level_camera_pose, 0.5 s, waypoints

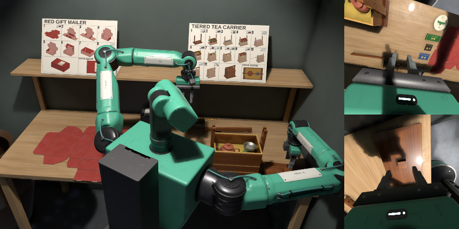R 595 997 1101, 2 100 0, -15 0 -99, 60. L 81 733 1250, 0 100 -1, -100 0 2, 30. Base. Camera 1868, 1 55 84, 100 -1 0
R649749525502600500485500401060 L520683563500600499400500502030 B500500500

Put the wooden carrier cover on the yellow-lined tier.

R648765525499600500484500401060
